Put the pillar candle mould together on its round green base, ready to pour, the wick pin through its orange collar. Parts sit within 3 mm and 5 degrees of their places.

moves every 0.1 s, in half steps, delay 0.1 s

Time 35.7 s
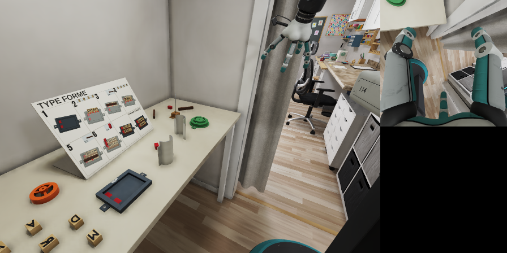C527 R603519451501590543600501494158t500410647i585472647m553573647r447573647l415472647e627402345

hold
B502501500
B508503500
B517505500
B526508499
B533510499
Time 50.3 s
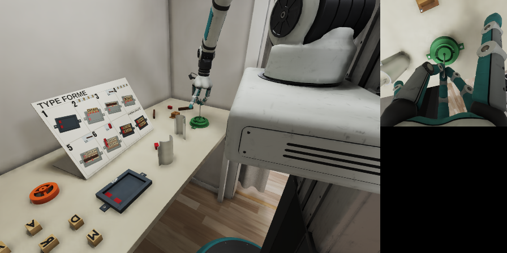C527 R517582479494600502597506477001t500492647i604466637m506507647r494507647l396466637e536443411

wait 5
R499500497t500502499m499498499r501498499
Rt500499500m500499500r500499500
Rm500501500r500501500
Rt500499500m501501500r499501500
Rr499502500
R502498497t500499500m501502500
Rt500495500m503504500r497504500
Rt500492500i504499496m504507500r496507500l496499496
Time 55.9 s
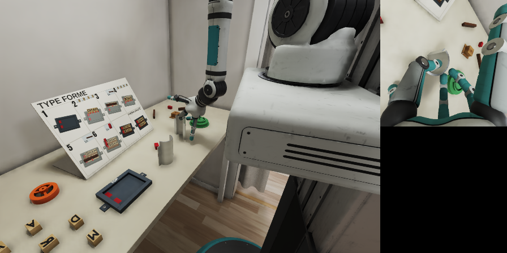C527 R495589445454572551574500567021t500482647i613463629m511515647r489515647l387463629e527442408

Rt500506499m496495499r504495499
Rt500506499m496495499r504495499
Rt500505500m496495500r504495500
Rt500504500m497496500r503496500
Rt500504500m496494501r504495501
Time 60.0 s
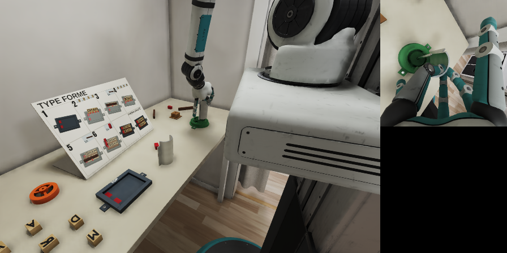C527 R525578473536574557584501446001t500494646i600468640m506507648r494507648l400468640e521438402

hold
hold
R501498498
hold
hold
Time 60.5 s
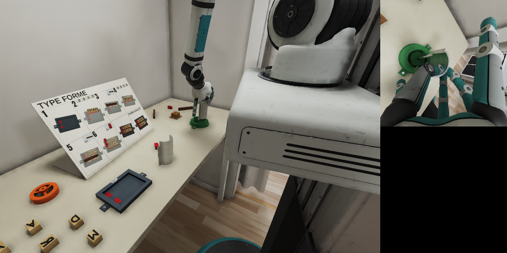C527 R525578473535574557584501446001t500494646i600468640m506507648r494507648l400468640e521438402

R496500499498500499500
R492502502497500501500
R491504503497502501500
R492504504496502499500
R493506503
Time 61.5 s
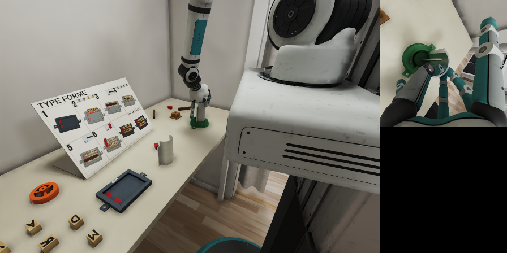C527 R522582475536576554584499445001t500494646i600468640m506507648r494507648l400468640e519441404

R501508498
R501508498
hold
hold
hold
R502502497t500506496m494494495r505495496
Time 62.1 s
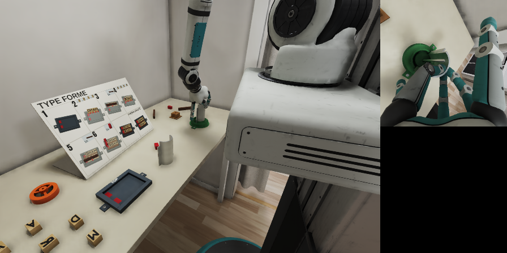C527 R522584475536576554584499445001t500494646i600468640m506507648r494508648l400468640e518443405

Rt500499500m499500500r500499500
Rm500501500r499500500
Rm500501500r499501500
Rt500500499m500501499
Rt500499499m500501499r499501499
Rt500495499i501500499m502503499r497504499l499500499
Rt500493500i507498495m502503499r498504499l493498495
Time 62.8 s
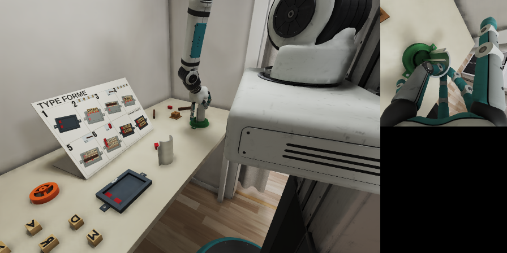C527 R522585475536576554584499445006t500491646i600468640m508509648r492509648l400468640e518444405

Ri510497492m501503499r499503499l490497492
Rt500498501m500501500r500501499
R502496497
R505496496i504499497l496499497
R505496496
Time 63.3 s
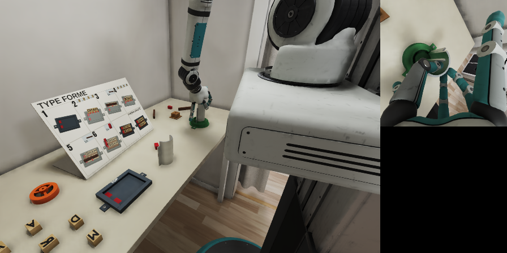C527 R522584475536576554584499445013t500486646i607466635m509512647r491512647l393466635e518443405

Ri504499497l496499497
Ri504498496l496498496
hold
hold
R501474498i503499497r501499500
R501452498t500498500m501502499r499501500
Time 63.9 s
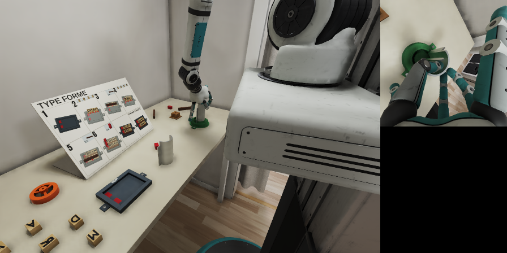C527 R522584475536576554584499445013t500486646i611464631m509511647r491512647l389464631e519443405

R500438493499500504500t500495500m503504499r497504500
R497438483498500511500m503504500r497504500
R486444457496498524500
R474458427490496537500
R466468410485494540500
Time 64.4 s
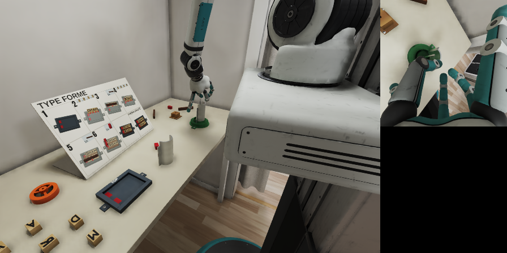C527 R520570470528580553584506446021t500481646i611464631m511515646r489515647l389464631e524429395

R462476405482494541500
R462482405477498542500
R465486409473500540500
R471492428479498532500
R481498446484498523500
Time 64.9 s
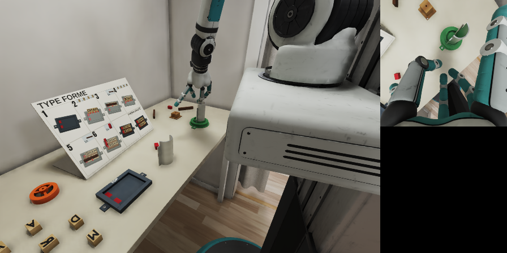C527 R509564445494592538579527445022t500481646i611464630m511515647r488516647l389464631e533415380

R484500456485500519500
R486500457483500518500
R479500445478500522500
R471498425469502528500
R463500411463502531500
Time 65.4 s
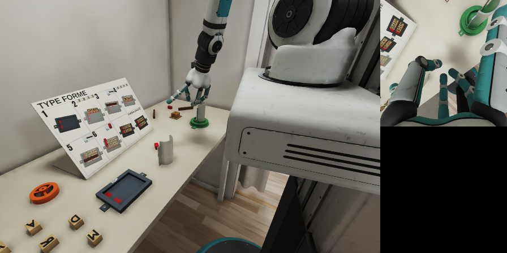C527 R503563431475594523573534441022t500481646i611464630m511515647r488516647l389464631e536412377

R461504407457500529500
R460512408451498527500
R462520410447498522500
R463528418447496518500
R465538426448494513500
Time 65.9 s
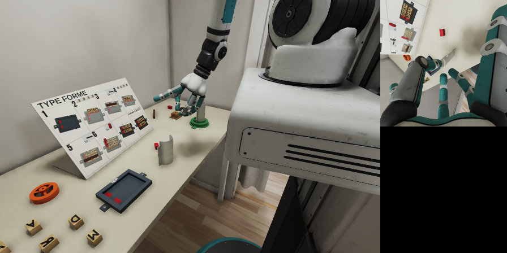C527 R492565405453587486565523428022t500481646i612464630m511515647r488516647l389464631e535416382

R474542442454496508500
R483540460466496504500
R491530477479498503500
R498516489489500502500
hold
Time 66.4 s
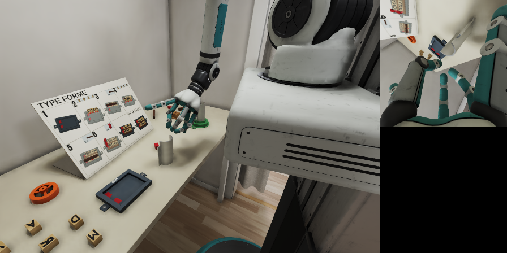C527 R485575391449573455567501426022t500481646i612464630m511515647r488516647l389464631e527430398

R501500498
hold
hold
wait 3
R502498501
hold
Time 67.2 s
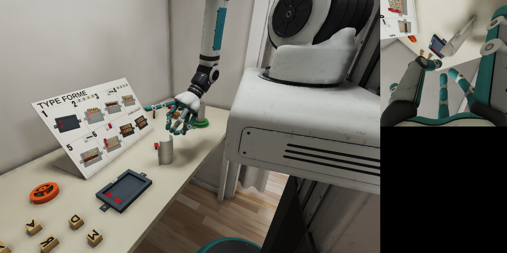C527 R485576391448572454567500425022t500481646i612464630m511515647r488516647l389464631e527431399

hold
hold
R498516496
R493534493500498500500
R493540493
R494538494
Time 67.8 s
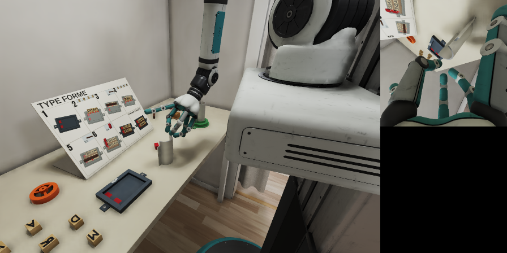C527 R484579390448572453567500426022t500481646i612464630m511515647r488516647l389464631e525435401

R499532494
R501524496
R501518498
R501514498
hold
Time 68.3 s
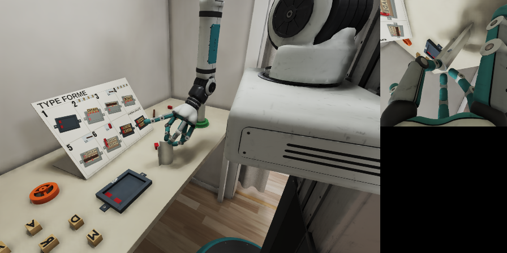C527 R483588389449572453567500426022t500481646i612464630m511515647r488516647l389464631e522442406

R501500498
Rt500501500i501500499m499498500r501499500
Rt500505500m497496500r503496500
hold
Rt500505500m496496500r503496500
Rt500505500m496495500r503495500
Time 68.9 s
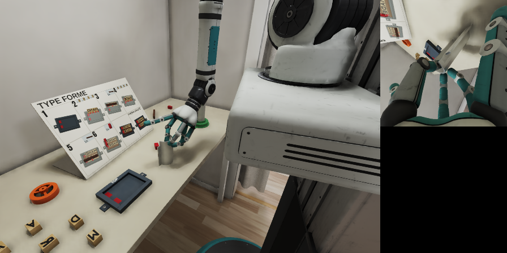C527 R483589389449572453567500426016t500485647i611464631m510513647r490513647l389464631e521443406

Rt500505500r503496500
Rt500505500m496495499r504495499
Rt500505500m495494501r504495499
Rt500505500m495494501r505494501
Rt500501499m498497498r504495501
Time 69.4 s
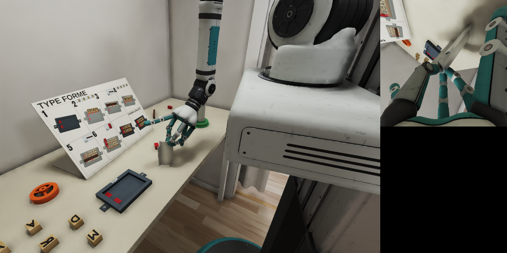C527 R483589389449572453567500426004t500491647i610464631m506508648r493508648l389464631e521443406

Rt500506496i501500499m495494493r505495495l499500499
Rt500511493i498500501m492490490r507492491l502501502
R501498498t500514491i495501504m490489490r509491489l505502505
R501490498i494502505m491489491l507502506
R501480498t500513492i495502504m491488491r509490492l507502506
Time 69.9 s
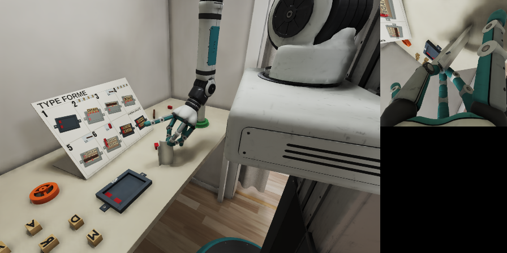C527 R483589389449572453567500426001t500492646i606465635m506507648r494507647l391465633e521443406

R503470499l506502504
R503464499500500500500i498501501l504502503
R501468498l504501502
R501474498l505502503
hold
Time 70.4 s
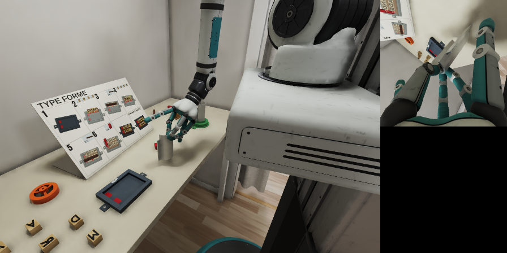C527 R483582389449572453567500426001t500493646i597468642m506507648r494507647l400467639e523436402

R503494499l506502503
hold
Rl505501503
R502498501500498500500l505501502
R504498512506490502500
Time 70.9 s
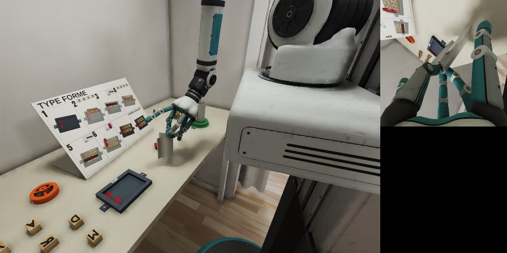C527 R483580389449572453567500426001t500493646i595469643m506507648r494507647l407470643e524435401

R506496523513478506500
R506496535519468508500
R507496540522460507500
R506494542523456508500
R506494542524454507500
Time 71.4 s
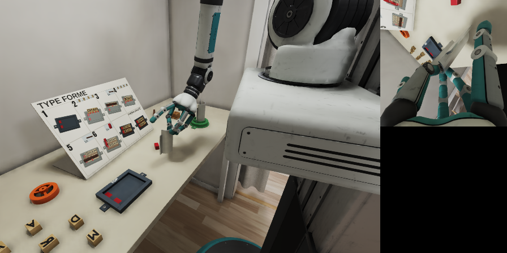C527 R484580397456576451582512444001t500493646i595469643m506507648r494507647l411471645e524435401

R505494539523454506500
R503494538521454504500
R503494536522454503500
R503492536521454502500
R503492536521454502500
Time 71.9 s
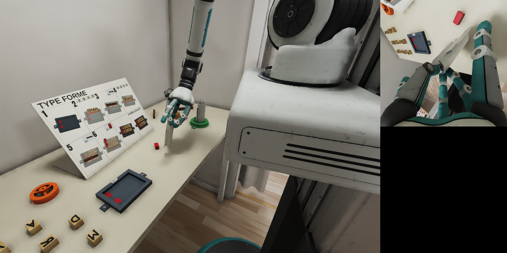C527 R486579408474584453596524488001t500493646i595469643m505507648r494507647l411471645e522434399

R503494536519454501500
R504494534517452499500i504498497m491487491r509491493
R502494533517452499500
R502494533518452498500
R504494534517452497500
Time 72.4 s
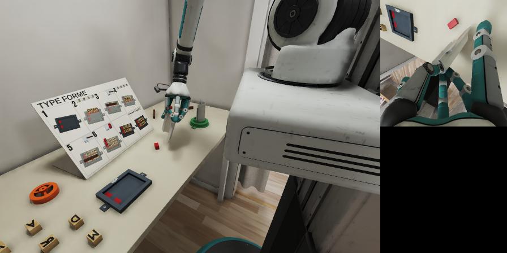C527 R487578418493592460591522535001t500493646i595469643m506507648r494507647l411471645e519434397

R504494534515452496500
R502494533516452494500
R502494533514450493500
R504494534513450492500
R504494534513452492500
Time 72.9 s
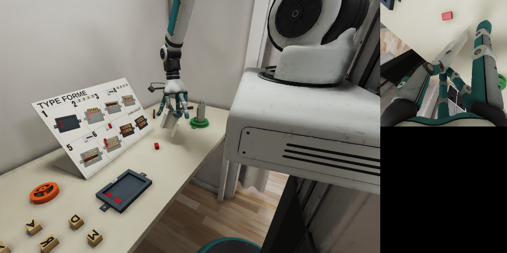C527 R488577428512596475565511575001t500492646i595469643m506507648r494507647l411471645e514434395

R504494534511452491500
R504494534512452489500
R504494537511452488500
R506494535509452487500
R506494538510452485500
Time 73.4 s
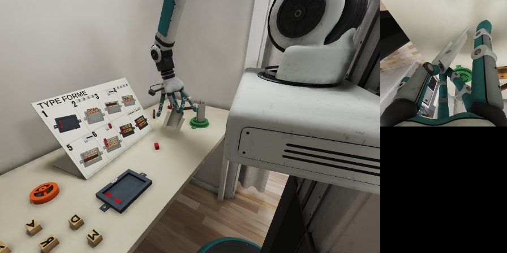C527 R489576439529596495525498597001t500492646i595469643m506507648r494507647l411471645e510436393

R508496539508452484500
R508496539508452484500
R508496539507452483500
R509494540506454480500
R510496543506454480500t499514492r509492494
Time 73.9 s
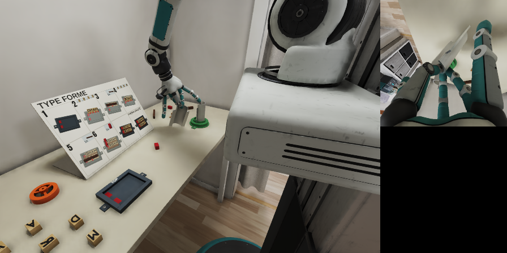C527 R491575451540590517479491597001t500492646i595469643m506506648r494507647l411471645e507438392

R512496547506454480500
R514496550506454477500
R518496553504456476500t499513492m490486490r509491493
R523500559504458476500
R528500567504464479500
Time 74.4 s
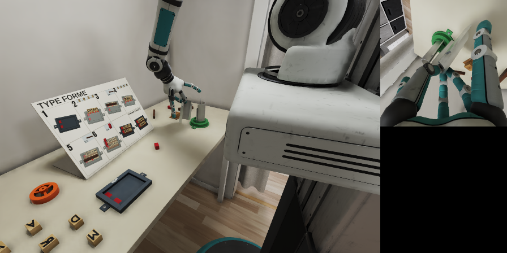C527 R494574465545580540438496579001t500493646i595469643m506507648r494507648l411471645e505442395

R539504572504478486500
R549508571
R549512552
R543512529
R528506512
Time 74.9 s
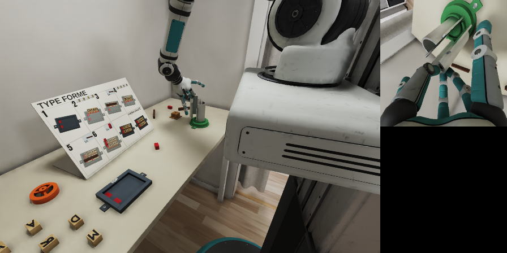C527 R505577483546574549425502567001t500493646i595469643m506507648r494507648l411471645e510448403

R513502502
R504500498
hold
hold
R502496497
